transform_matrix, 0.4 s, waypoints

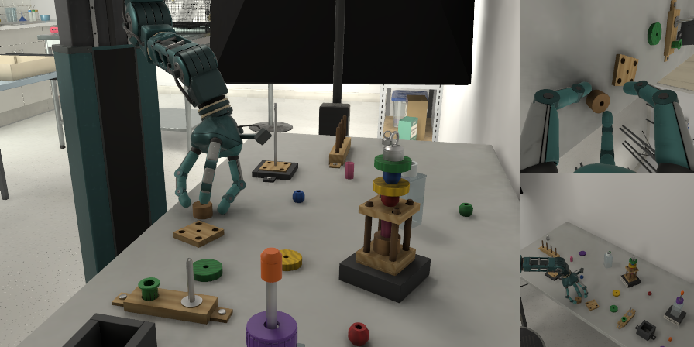R 487 -119 32, 34 -51 -79, -21 -86 47, 56, tips 0 -36 153, 31 18 153, -31 18 153. Base. Camera 1193 -589 372, -72 61 -33, 65 76 -1
matrix: 0.919 -0.207 0.337 0.487 -0.006 -0.859 -0.512 -0.119 0.395 0.468 -0.790 0.032; gripper: 0.056; thumb: 0.000 -0.036 0.153; index: 0.031 0.018 0.153; middle: -0.031 0.018 0.153
base: 0.000 0.000 0.000

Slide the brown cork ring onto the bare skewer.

matrix: 0.918 -0.207 0.337 0.487 -0.006 -0.859 -0.512 -0.121 0.395 0.468 -0.790 0.029; gripper: 0.043; thumb: 0.000 -0.028 0.152; index: 0.024 0.014 0.153; middle: -0.024 0.014 0.153
